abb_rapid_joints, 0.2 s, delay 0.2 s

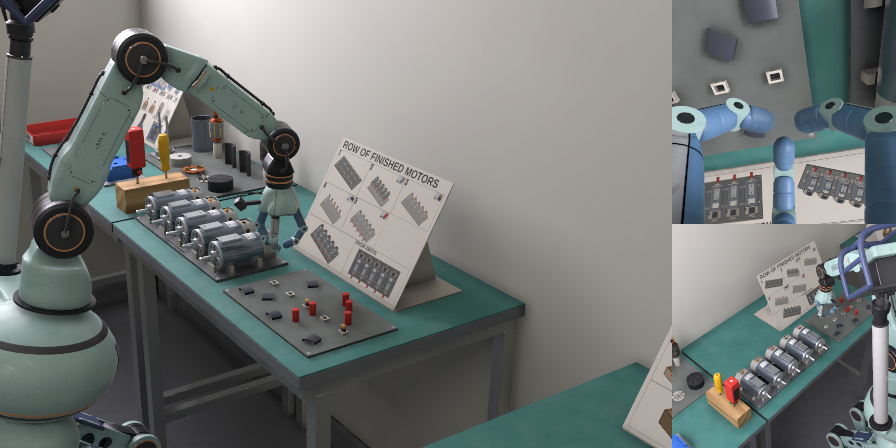R joints 14 12 108 4 51 -64, 411 -99 890, -3 1 -100, 66 75 -1, 19, tips 0 -17 133, 16 9 132, -15 9 133. Torso joints 165. Base. Camera -571 -1835 1722, 51 78 -36, 84 -55 0
MoveAbsJ [13.6,12.3,108.1,3.9,50.6,-64.4], vmax, fine, tool0;
g_MoveTo 19.4;
Set_thumb [0.0,-17.4,132.6];
Set_index [15.5,9.0,132.3];
Set_middle [-15.4,8.8,132.8];
Set_torso [164.6];
Set_base [0.0,0.0,0.0];

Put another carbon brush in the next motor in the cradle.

MoveAbsJ [26.2,16.2,105.7,7.1,49.0,-66.6], vmax, fine, tool0;
g_MoveTo 19.5;
Set_thumb [0.0,-18.0,132.6];
Set_index [15.6,9.0,132.2];
Set_middle [-14.8,8.9,132.9];
